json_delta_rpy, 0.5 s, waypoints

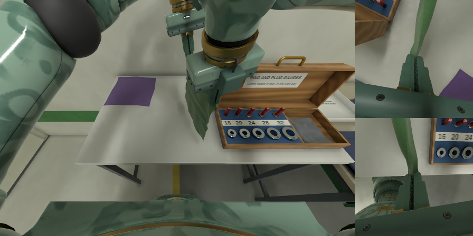R 354 -88 273, 17 -14 -98, 24 -95 18, 3. L 555 -42 273, -18 -20 -96, -23 96 -16, 2. Base. Head 0 54. Camera 148 0 481, 58 0 -81, 0 -100 0

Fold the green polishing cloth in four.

{"right": {"position": {"x": 0.8, "y": -2.3, "z": -9.1}, "rotation": {"roll": 0.0, "pitch": 0.5, "yaw": -0.5}, "grip": 0.03}, "left": {"position": {"x": 0.7, "y": -1.8, "z": -9.1}, "grip": 0.03}, "base": {"forward": 0.0, "left": 0.1, "turn_left": 0.0}, "head": {"pan": 0.1, "tilt": 0.0}}
